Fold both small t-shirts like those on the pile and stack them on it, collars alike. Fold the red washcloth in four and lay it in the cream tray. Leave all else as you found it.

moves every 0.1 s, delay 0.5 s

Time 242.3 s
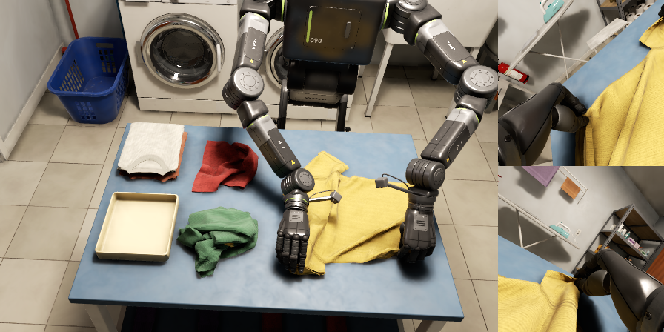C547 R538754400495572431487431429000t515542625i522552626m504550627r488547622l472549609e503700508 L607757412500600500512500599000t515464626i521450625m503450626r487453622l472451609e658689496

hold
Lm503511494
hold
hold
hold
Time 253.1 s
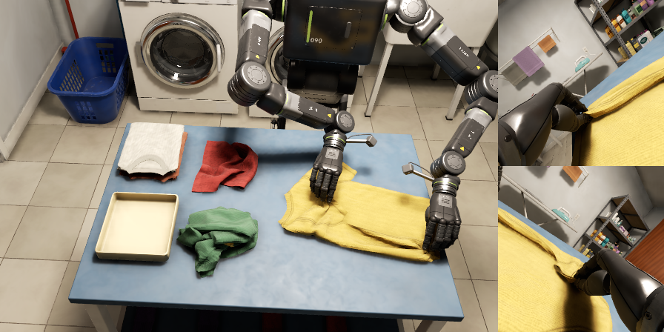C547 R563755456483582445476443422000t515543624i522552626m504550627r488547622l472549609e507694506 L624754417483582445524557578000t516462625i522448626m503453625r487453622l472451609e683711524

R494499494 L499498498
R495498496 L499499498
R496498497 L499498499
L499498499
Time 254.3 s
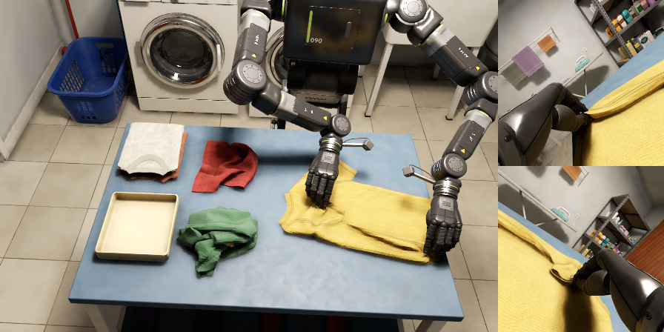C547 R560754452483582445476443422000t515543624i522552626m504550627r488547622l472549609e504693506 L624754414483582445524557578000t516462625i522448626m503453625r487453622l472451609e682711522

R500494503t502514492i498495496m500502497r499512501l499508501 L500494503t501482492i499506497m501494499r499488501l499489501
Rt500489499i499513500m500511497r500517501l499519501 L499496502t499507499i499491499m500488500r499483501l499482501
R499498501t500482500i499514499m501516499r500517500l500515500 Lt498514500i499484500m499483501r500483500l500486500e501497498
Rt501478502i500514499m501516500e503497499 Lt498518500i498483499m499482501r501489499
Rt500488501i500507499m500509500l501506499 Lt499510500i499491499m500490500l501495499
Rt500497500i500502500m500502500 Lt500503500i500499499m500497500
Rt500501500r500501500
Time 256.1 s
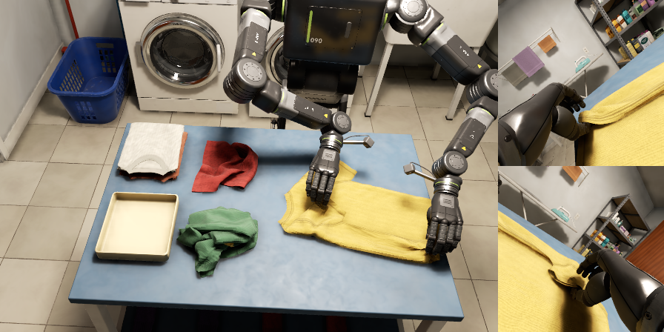C547 R560752454484583446476444421033t515522624i521571625m504571625r487571622l472574609e503691506 L624752416483583446524556579033t515477624i521429625m504429625r488429621l472426609e684708522

R505484521509486499500e483477502 L504486521508500497500
R504485519508485499500 L504487519507500498500
R504486519508485500500 L503488517507500498500
R503487518508485500500 L502488516506500498500
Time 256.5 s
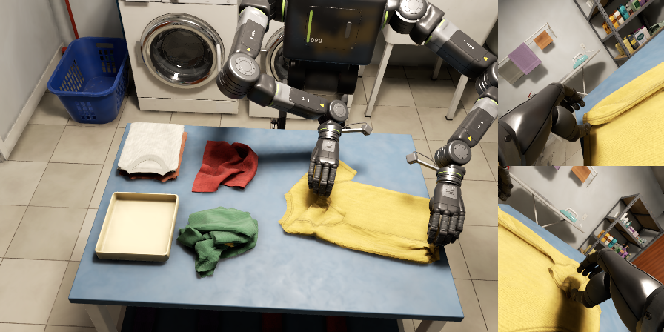C547 R562747461491588452484452414035t515522624i521572625m504572625r487572622l472574609e497686506 L626747422485587453525549583035t515478624i521428625m504428625r488428621l472425609e689699523

R504488517508485500500 L502489515506500498500
R504490516507485501500 L502491515505500499500
R504492517507484501500e488482506 L503492515505500499500
R504493517507484502500e488483506 L502493515505500498500e505489505
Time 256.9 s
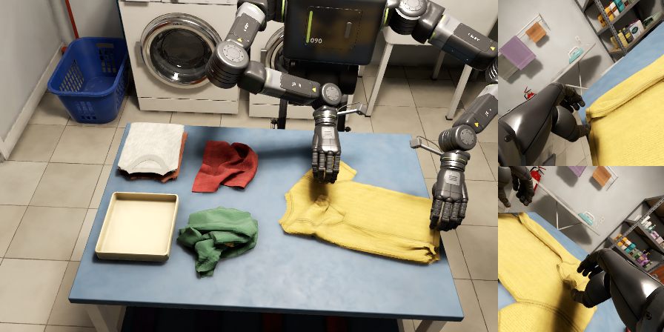C547 R565741469501593463503463407035t515522624i521572625m504572625r487572622l472574609e490678508 L628742430489592463527539588035t515478624i521428625m504428625r488428621l472425609e693692526

R503494516506484502500e490484506 L502495515506501498500
R504496516506484502500 L502496515506500498500
R504498517506485502500 L502498516507500498500
R504498517506485502500 L503498516506500498500
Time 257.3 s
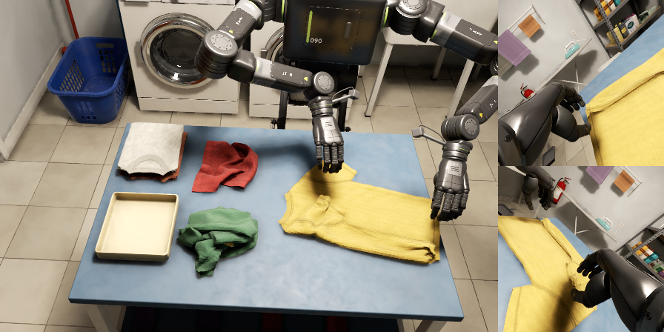C547 R567738476507596474523473407035t515522624i521572625m504572625r487572622l472574609e484672510 L629739436490595469527532591035t515478624i521428625m504428625r488428621l472425609e695688528

R504500517505484503500 L503499516507500498500
R504500516505484503500 L503500516507500498500
R505500517505484503500e502485502 L502500515507500498500
R505501516505484503500e503484501 L502501515506500498500
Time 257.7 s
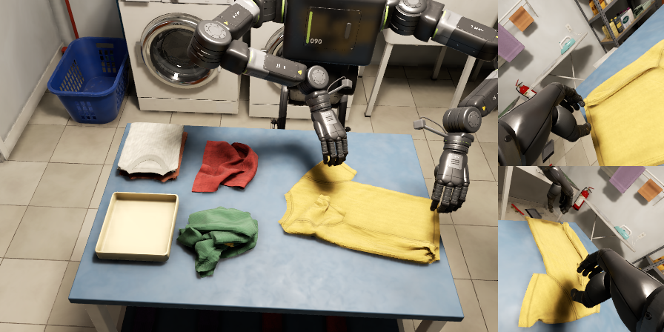C547 R569737482508598482541480411035t515522624i521572625m504572625r487572622l472574609e480666512 L630738441493597476528525593035t515478624i521428625m504428625r488428621l472425609e697685530

R505502517504484503500e506484501 L502502516506500498500
R504504516504484503500 L503504516507500498500
R504503516503484504500 L502503515507500498500
R504504514503486503500 L502503513506501498500
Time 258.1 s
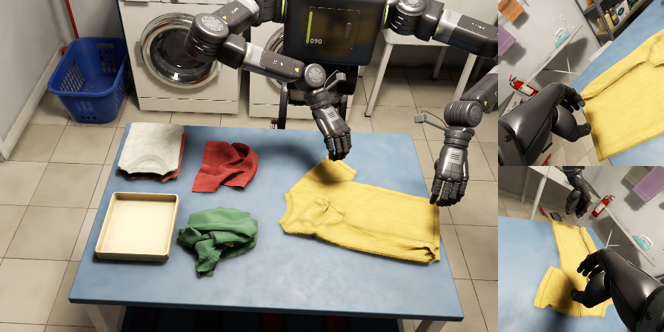C547 R571738489506599491562489422035t515522624i521572625m504572625r487572622l472574609e479662513 L632739448495599486529514595035t515478624i521428625m504428625r488428621l472425609e698683531

R503504512502488503500 L501503511505500498500
R502503509502491502500 L501503509503500498500
R501502507501493502500 L500502507502500499500
R500501504
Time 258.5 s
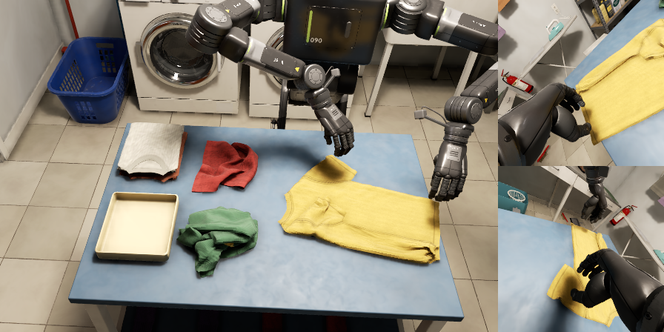C547 R573739494503600497576495435035t515522624i521572625m504572625r487572622l472574609e482656514 L633740453498600494529506595035t515478624i521428625m504428625r488428621l472425609e699682533

L500499502501500500500
hold
hold
hold
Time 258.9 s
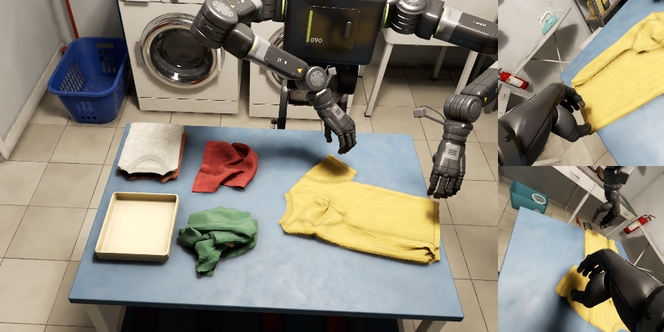C547 R574741498500600500584500446035t515522624i521572625m504572625r487572622l472574609e485653513 L634742457500600499530501596035t515478624i521428625m504428625r488428621l472425609e699682533

hold
hold
R500500501
hold
hold
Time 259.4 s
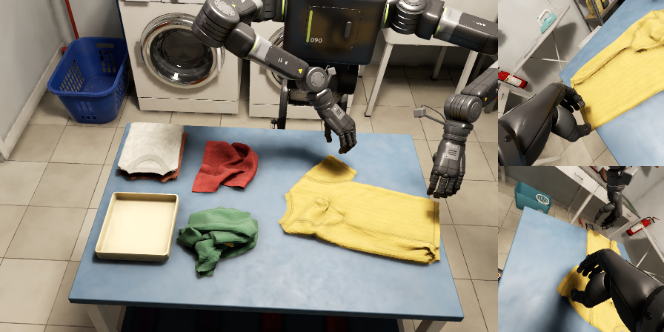C547 R574741498500600500584500446035t515522624i521572625m504572625r487572622l472574609e485652513 L634742457500600500529500596035t515478624i521428625m504428625r488428621l472425609e699682533

hold
R499499501500502500500
R499499501500505500500
R499499500500509499500 L499499500
R499499500500513499500
R499499499500516500500 L498499500
R499500499500518500500 L498500500
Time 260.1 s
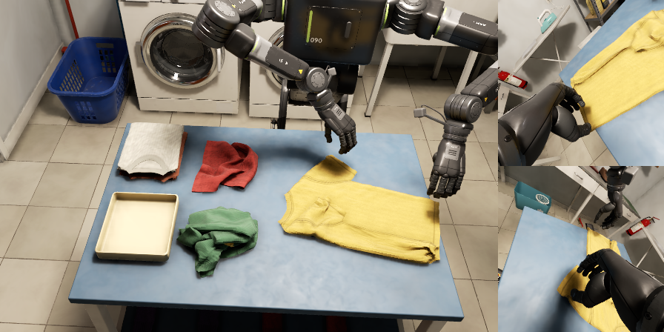C547 R574741498500600500584500446035t515522624i521572625m504572625r487572622l472574609e485653513 L634742457500600500529500596035t515478624i521428625m504428625r488428621l472425609e699682533

R499501500500519500500e509508494
R499501500499520500500 L499501500
R498502499499521500500 L499501500
R498502499500520500500 L499500500
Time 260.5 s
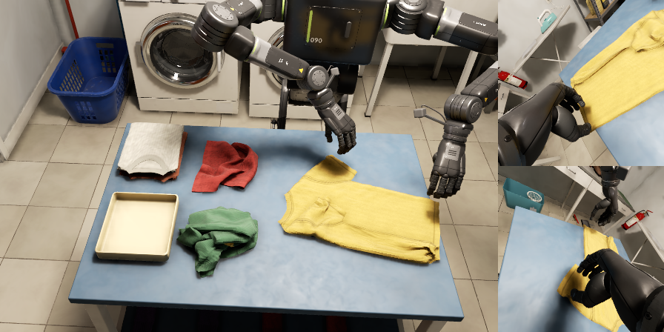C547 R574741498500600500574500433035t515522624i521572625m504572625r487572622l472574609e484657512 L634742457500600500530500596035t515478624i521428625m504428625r488428621l472425609e699682533

R499503499500520500500 L498502500
R499504499500520500500 L498503500
R499505499500520500500 L499504500
R499506499500520500500e520508494 L499505500
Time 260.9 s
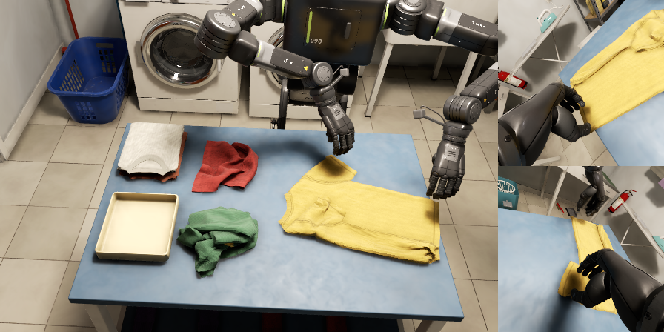C547 R574742497500600500557499418035t515522624i521572625m504572625r487572622l472574609e488661510 L634743457500600500529500596035t515478624i521428625m504428625r488428621l472425609e699683533

R499508499500520501500 L498506500
R499510500500520501500 L498508500
R498514500500518500500 L499512501
R498516500500514500500 L499514500
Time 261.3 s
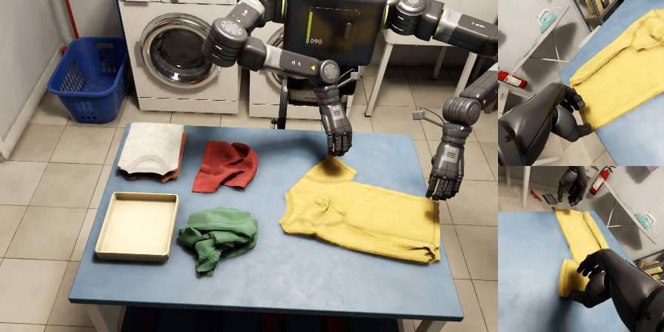C547 R574744496501600500533499406035t515522624i521572625m504572625r487572622l472574609e493665507 L634744456500600500529500596035t515478624i521428625m504428625r488428621l472425609e699683532

R499518500500509500500 L499517501
R499519500 L499517501
R499517501e506510499 L499516502
R499514501 L499513501
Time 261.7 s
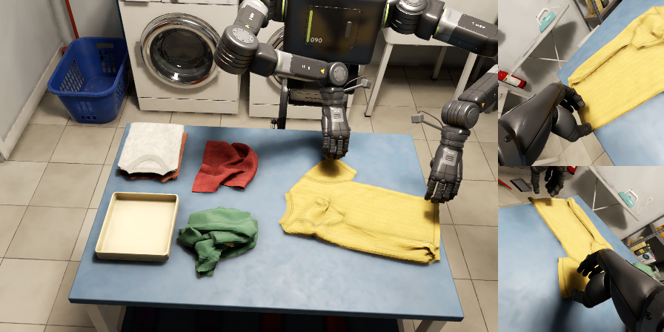C547 R573747496500600500506500400035t515522624i521572625m504572625r487572622l472574609e500670505 L633747456500600500530500596035t515478624i521428625m504428625r488428621l472425609e698684531

R500510501 L499510501
R500507501e499511500 L500506500
Re498510501 L499502500
L499501501
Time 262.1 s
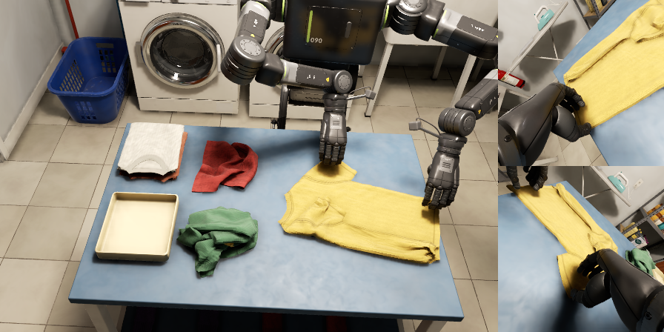C547 R573755496500600500496500400035t515522624i521572625m504572625r487572622l472574609e503676504 L633754456500600500530500596035t515478624i521428625m504428625r488428621l472425609e697686531

Rm500500501
hold
Li500500501
R499502500t501504500i500496500m500495500r500494500l500495500 L499500500t500495500i500503500m500504500r500505500l500506500
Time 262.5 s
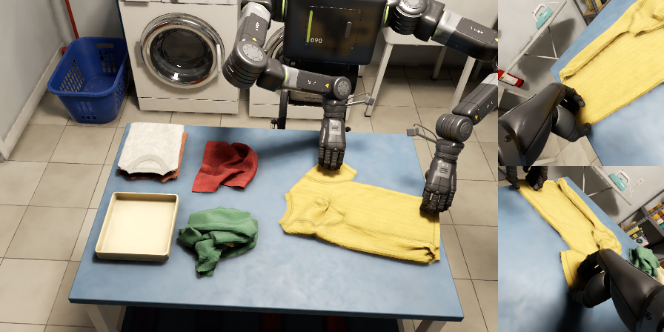C547 R573758496500600500496500400035t514521624i521572625m504572625r487572622l472574609e503679505 L633758456500600500529500596035t515478624i521428625m504428625r488428621l472425609e697687530

R499502499 L499500499i500504500
R498502498i500496500m500495500r500494500l500495500 L499500498i500505500m500504500r500505500l500506500
R498502498t500504500i500496500m500495500r500494500l500495500 L499500498t500496500i500504500m500504500r500505500l501505500
R498502497i500496500m500495500r500494500l500495500 L499500498i500504500m500504500l501505500
R499502497t500504500i500496500m500495500r500494500l500494500 L498500497t500496500i500505500m500504500r500505500l500505500
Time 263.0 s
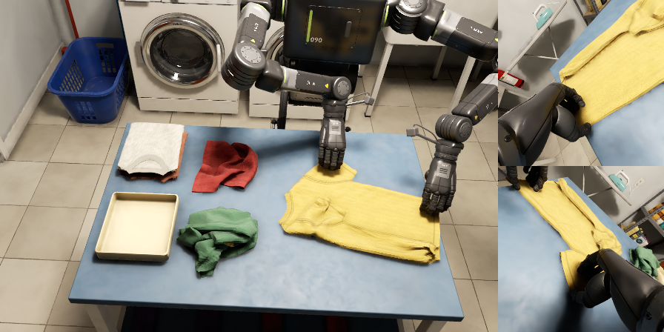C547 R573758495500600500496500400032t515522624i521570625m504569625r487569622l472572609e503679505 L633758456499600499529501596031t515476624i521430625m504430625r488430621l472428609e697687530

R498502497t500505500i500496500m500495500r500494500l500494500 L498500497t500496500m500504500r500505500l500504500
R498502498i500496500m500495500r500494500l501494500 L498500497t500496500i500505500m500504500r500505500l500504500
R498502497t500505500i500496500m500495500r500494500l501494500 L499500498t500496500i500505500m500504500r500505500l500505500
R499502497t500506500i500496500m500495500r500494500l500494500 L499500498t500496500i500505500m500504500r500505500
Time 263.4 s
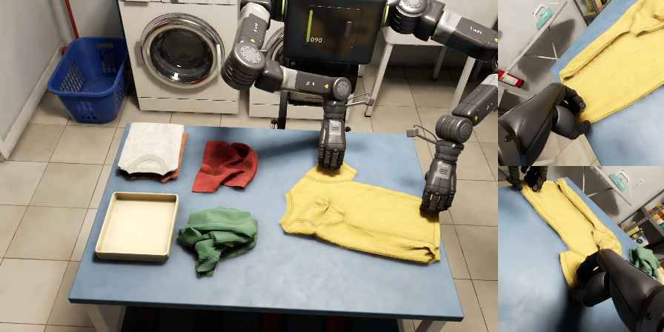C547 R573758494500600500496500400025t515525624i521566625m504564625r487563622l472566609e502679505 L633758455499600499530501596023t515472624i521434625m504434625r488436621l473434609e696687529

R499502497i500496500m500495500r500494499l500495500 L498500498t500496500i500505500m500504500r500505500l500505500
R498502497t501506500i500496500m500495500r500494499l500494500 L498500497t500496500i500505500m500504500r500505500l500505500
R498502497t501507500i500496500m500495500l500494500 Lt500495500i500505500m500504501r500505500l500505500
Rt501507500i500496501m500495500 L499500498t500495500i500506500m500504501r500505500l500505500
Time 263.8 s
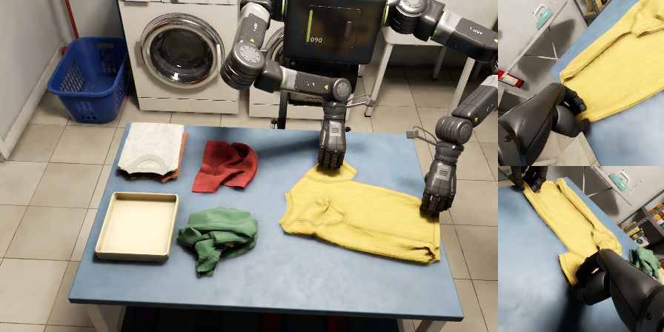C547 R573758493500600500496500400015t514528625i521560625m504558625r487554622l473558609e502679505 L633758453499600500530501596012t515467624i521440625m504440625r488442622l472441609e696688528

Rt501508500i500496501m500495500 Lt500494500i500506499m500505500r500505500l500505500
Rt500508499i500494499m500495499 Lt500493499i500507498m500506499
Rm500498499 Lt500495499m500506499
Rt502522492i499488496m501494497 Lt500494498i499502499m500501499
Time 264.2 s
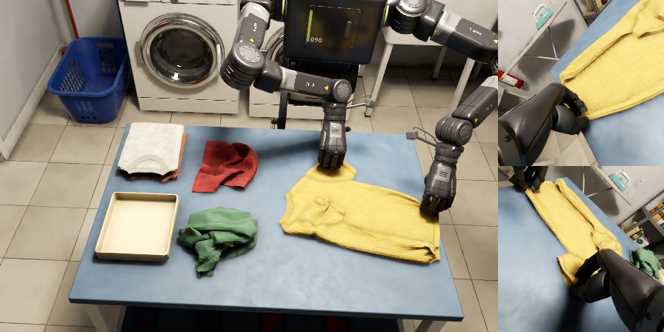C547 R573758492500600500496500400006t514533625i521555625m504552625r487548621l472551610e502679505 L632758452499600500529500596004t515464625i521445626m504444625r488448622l472446609e695688528

R498503500t505538481i498480491m501489494 Lt502477491i498511496m501505497
Rt507548470i497473486m501485492 Lt505461481i497520491m501509495
Lt508452470i497527486m501513493
hold
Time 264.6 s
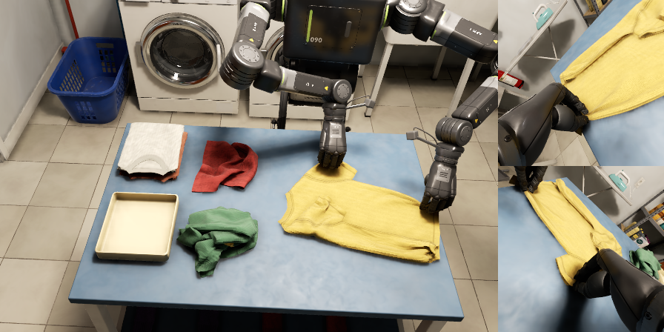C547 R573758492500600500496500400000t515536626i521551626m504549626r487547621l472549609e502679505 L632758452499600500529500596000t515463626i522449626m504449626r488453622l472451609e695688527

Lm501514492
Rm501485491
R499501501 L499500501t507454470
R498499501i496473485 L499498502t508454471i496528485
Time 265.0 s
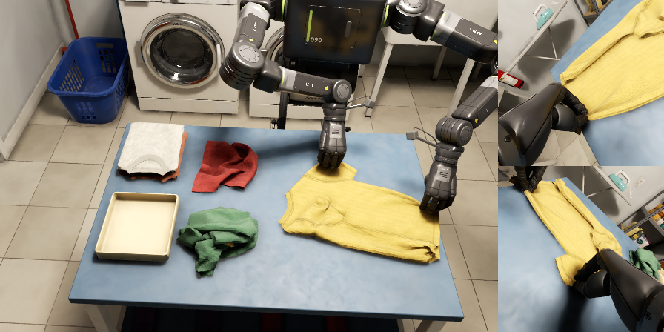C547 R573758492500600500496500400000t515539625i521550625m505549626r487547621l472549609e502679505 L632758452499600500529501596000t515460625i522449626m504449626r488453622l472451609e695688527

R497495502500499500500t507546471 L499495504
R496492503 L499491505500499500500
R495490506500498500500t507546471 L498490509500498500500t509457472
R493492508500498500500 L497491514500497500500
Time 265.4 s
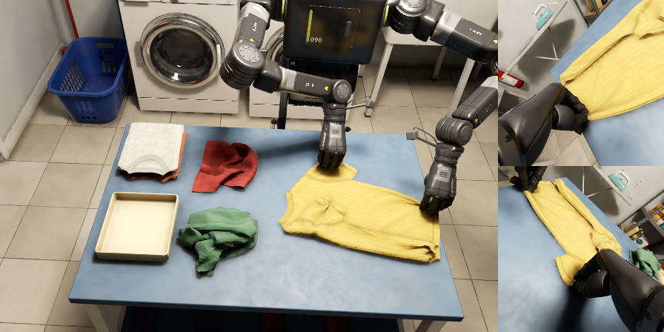C547 R573758492500600500496500400000t515540624i522550625m503548626r487547621l472549609e502679505 L632758452499600500530500596000t514458624i522449626m502449625r488453622l472451609e695688527

R491494510500497500500 L495494517500497499500
R491496510500496500500 L495496518500496499500
R491498510500496500500e493494501 L495497518500496500500e504497506
R491499510500496500500 L495498519500496500500e504495505
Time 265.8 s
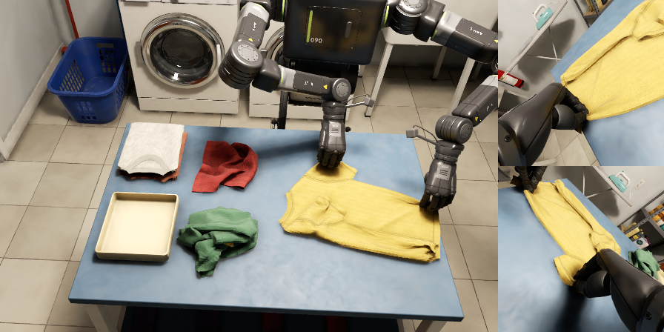C547 R572756492500600500497500400000t515540624i522550626m503548626r487547621l472549609e500678505 L632755454499600500528500596000t513456624i522449626m502448626r488453622l472451609e696687528

R491499511500496500500 L495499519500496500500e503498505
R491498511500496500500e488505503 L495499519500496500500
R490499511500496500500e485510504 L495499519500496500500
R490500511500497500500e485511504 L495498519500496500500
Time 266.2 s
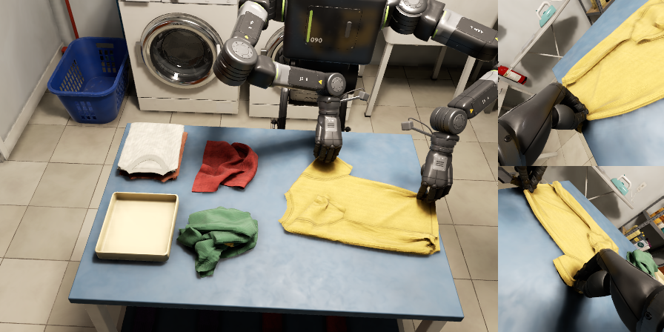C547 R569754496500600500503500400000t515541624i522550626m503549626r487547621l472549609e497676506 L630754461500600500523500597000t513455624i522449626m502448626r488453622l472451609e697686531

R491499510500496500500e487506504 L495498519500496500500
R491499510500496500500 L495499519500496500500
R492499509500496500500 L495500517500497500500
R492499508500497500500 L496499514500497500500
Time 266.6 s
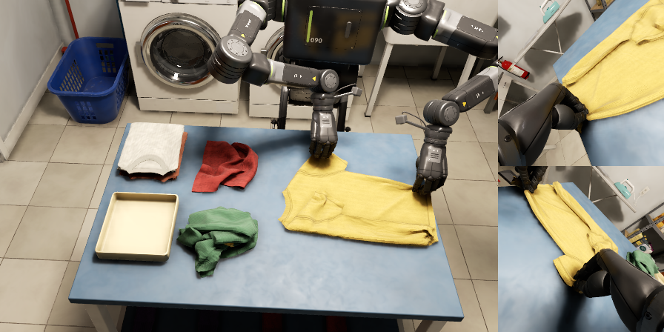C547 R566754500500600500507500400000t515541624i522550626m503549626r487547621l472549609e492677507 L629754467500600500518500598000t513455624i522449626m502448626r488453622l472451609e698686533

R494499506 L497499511
R495500505500498500500 L497499509500498500500
L498499506
R498500502
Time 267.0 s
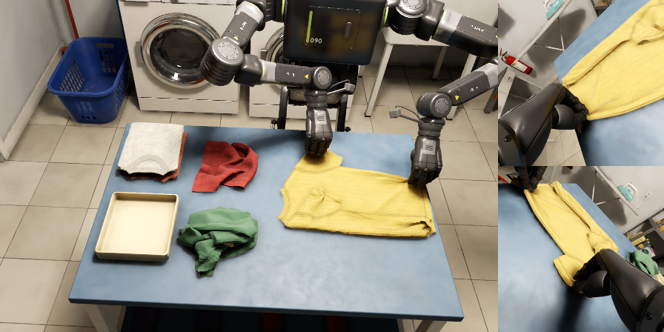C547 R563754504500600500512500401000t515541624i522550626m503549626r487547621l472549609e488678508 L627754474499600500513500599000t513455624i522449626m502448626r488453622l472451609e699687534

hold
hold
hold
hold
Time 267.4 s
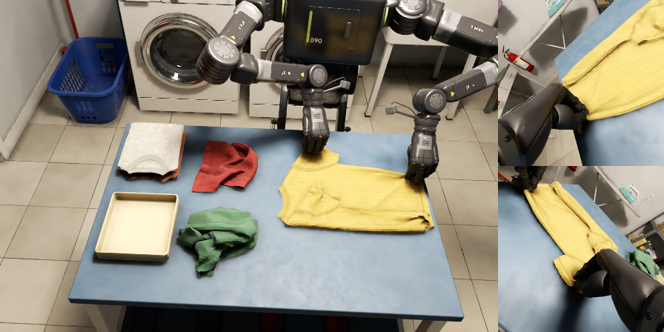C547 R561754505500600500515500401000t515541624i522550626m503549626r487547621l472549609e486678509 L626754478499600500511500599000t513455624i522449626m502448626r488453622l472451609e699687535

L499499500
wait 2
R499496499 L499499500
R499492497 L499498500501500499500
R499488495500501500500 L500497500502500499500
R499484493501501500500 L500497499503499499500
R499480490502502500500e497483502 L500497498504499500500
R499478487502502500500e496478502 L499496498505499500500
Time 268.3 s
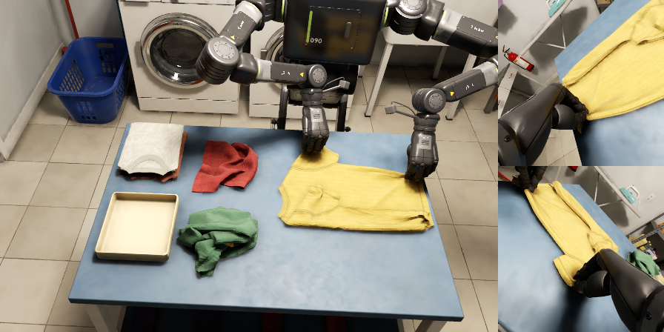C547 R561754505500600500515500401000t515541624i522550626m503549626r487547621l472549609e486678509 L626754478499600500511500599000t513455624i522449626m502448626r488453622l472451609e699687535

R499477484502503500500 L499495498505499499500
R498478482503503500500 L499496498505500499500
R498479480504504500500 L499496497506499499500
R498481479504504500500 L499496497506499499500
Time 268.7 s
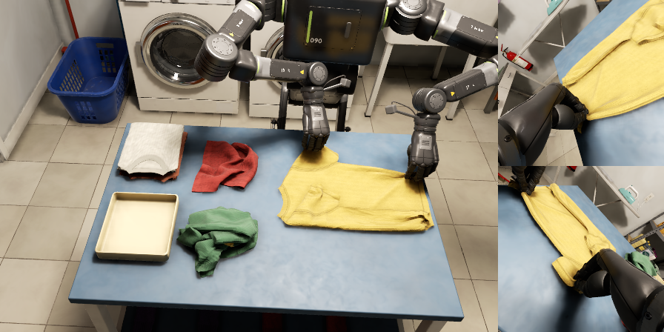C547 R561749503500600501514502401000t515541624i522550626m503549626r487547621l472549609e484674510 L626753477500600504510496599000t513455624i522449626m502448626r488453622l472451609e699687534

R499483478504504500500 L499495497507499499500
R498484477504504500500 L499496497507500499500
R498486476505505500500 L499496496507500500500
R498487475506506500500e503491500 L499496496506499500500
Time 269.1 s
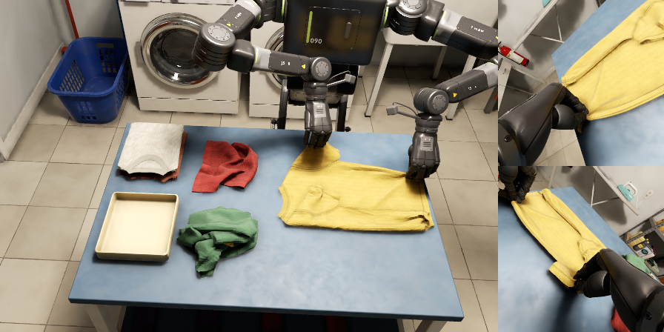C547 R560741497500600505510505401000t515541624i522550626m503549626r487547621l472549609e482666511 L626752477501600510509490599000t513455624i522449626m502448626r488453622l472451609e698686531

R499489474507506500500 L499497496507499499500
R498492473507506500500 L499497496507499499500
R498498474507506500500 L499499496507499499500
R498502473507505500500 L499499496507499500500
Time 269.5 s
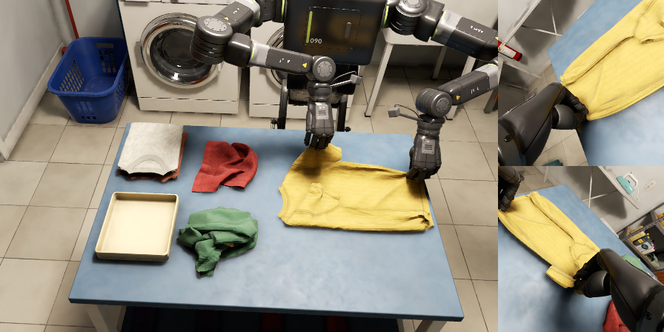C547 R560735488500599511505511401000t515541624i522550626m503549626r487547621l472549609e482663512 L626751475502598519508481598000t513455624i522449626m502448626r488453622l472451609e696686528

R498505474507505500500 L499500496507498500500
R498508474507505499500 L499500496507498499500e493497490
R497511475507505499500 L499501496506498499500
R497513476507504499500 L499501496506499499500
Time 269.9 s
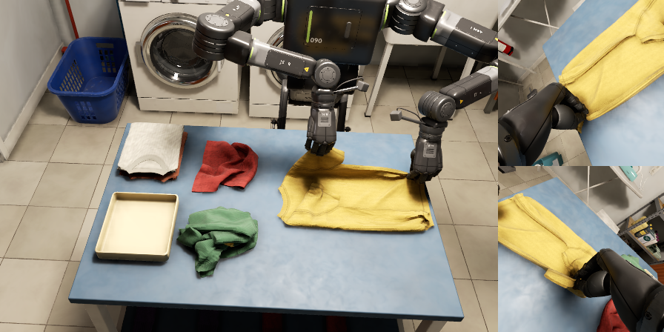C547 R560732478501598520497520402000t515541624i522550626m503549626r487547621l472549609e484662511 L626750474502596528507471596000t513455624i522449626m502448626r488453622l472451609e694685525

R498515477507504499500 L500502496507499500500
R499516478507504499500 L499501496507499500500
R498518480506505499500e518512494 L499502497507500500500
R498520482506504499500e519514494 L499502497507500499500
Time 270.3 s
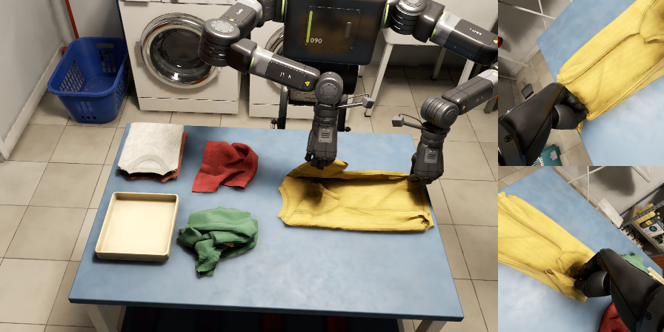C547 R559734468503595530490530405000t515541624i522550626m503549626r487547621l472549609e489666509 L626750472502593537505463593000t513455623i522449626m502448626r488453622l472451609e691685521

R498521484505504499500 L499502497507500499500
R498522485505504499500 L499502497506500500500
R498519488504503499500 L499503498505500500500
R498517491503502499500 L499503499504500500500
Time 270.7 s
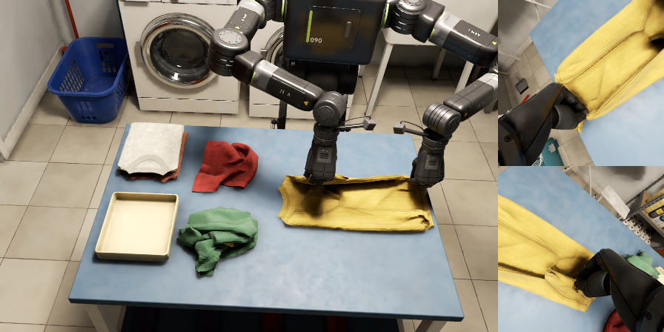C547 R559741458507591540485541410000t515541624i522550626m503549626r487547621l472549609e495672506 L626752470501588547503453588000t513455623i522449626m502448626r488453622l472451609e688685518

R499513495502502499500 L499502500503500499500
R499509497 L500500500502500499500
R499504499
hold
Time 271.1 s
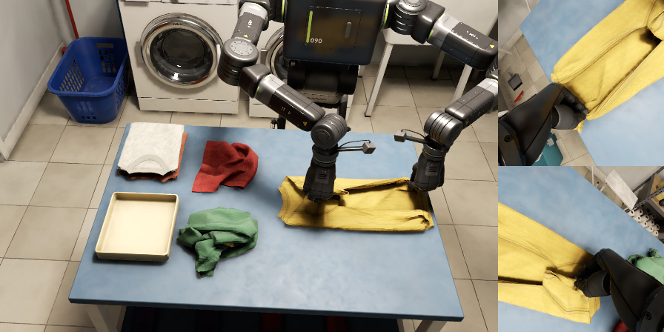C547 R558750452510588546481548414000t515541624i522550626m503549626r487547621l472549609e501678505 L626753469502584554503446584000t513454623i522449626m502447626r488453622l472451609e686686515

R499499501500500500500 L499499501
hold
hold
hold
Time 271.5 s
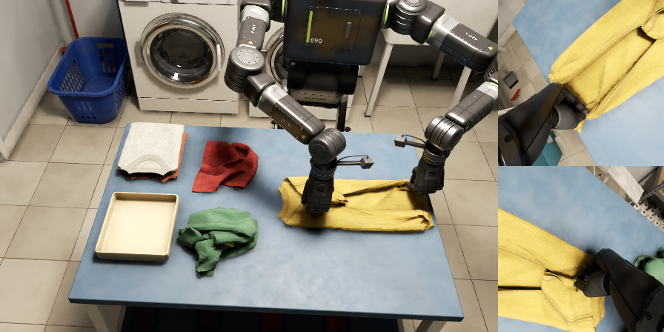C547 R559754450512587548480550415000t515541624i522550626m503549626r487547621l472549609e504682505 L626754469502582557503443582000t513454623i522449626m502447626r488453622l472451609e684687514

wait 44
L499499500501500500500
R499499500 L499499498
L499499495502500500500
R499498499 L499499493502500500500
L499499491503500500500
R499498499 L499499491504500500500
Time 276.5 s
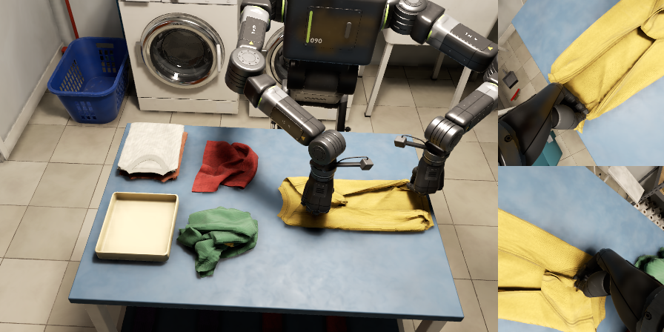C547 R558754450512587548480550415000t515541624i522550626m503549626r487547621l472549609e504682505 L626754469502582557503443582000t513454623i522449626m502447626r488453622l472451609e684687514

L499499491504500500500
R500499499 L499499492503500500500
R500499500 L499498494502500500500
L499498496
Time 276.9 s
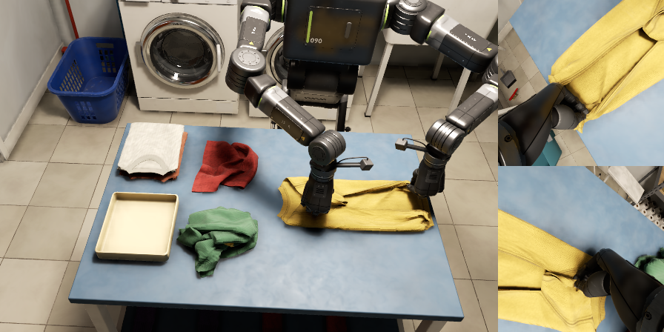C547 R558754449512587548480550416000t515541624i522550626m503549626r487547621l472549609e504682504 L626754467502580559503441580000t513454623i522449626m502447626r488453622l472451609e682687512

hold
L499499500500500499500
hold
hold
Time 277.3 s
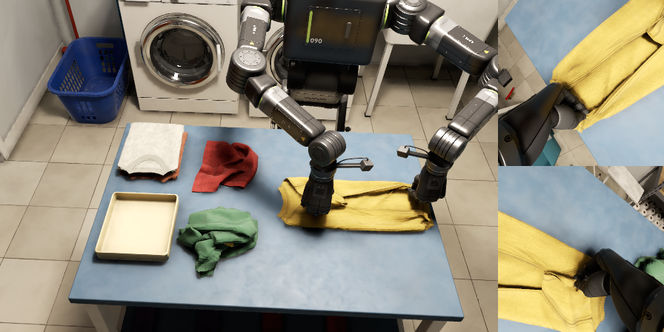C547 R558754449512587548480550416000t515541624i522550626m503549626r487547621l472549609e505682504 L626754463502577563503437577000t513454623i522449626m502447626r488453622l472451609e679688509

hold
hold
hold
R499495500t507544473i496474486m502486492 L500495501t509460474i496527486l500499500
